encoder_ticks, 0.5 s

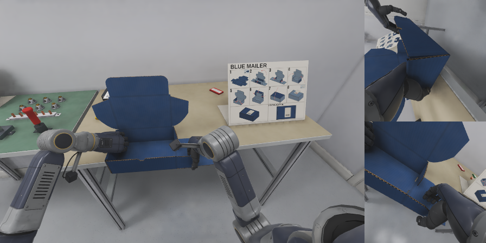R joints 18 30 -30 122 7 -111 29, 453 -150 891, 2 12 -99, 99 -15 0, 50, tips 15 14 124, 21 80 126, 5 80 125, -12 79 121, -27 81 109. L joints 33 49 -46 87 61 -76 -90, 598 125 884, 68 0 -73, 14 98 13, 9, tips 13 -36 124, 21 -63 125, 4 -57 126, -13 -56 121, -28 -57 110. Torso joints 488. Base. Camera 114 -22 1361, 76 -20 -62, -26 -97 0
2248,2384,1706,3433,2122,791,2383,50,15,14,124,21,80,126,5,80,125,-12,79,121,-27,81,109,2429,2602,1524,3042,2742,1183,1022,9,13,-36,124,21,-63,125,4,-57,126,-13,-56,121,-28,-57,110,488,0,0,2048

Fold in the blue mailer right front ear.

2166,2519,1689,3235,2089,825,2404,51,15,14,124,21,80,126,4,80,126,-12,79,121,-27,81,109,2433,2593,1522,3043,2739,1191,1012,0,14,-37,124,21,-64,125,5,-55,125,-13,-56,121,-28,-57,110,488,0,0,2048
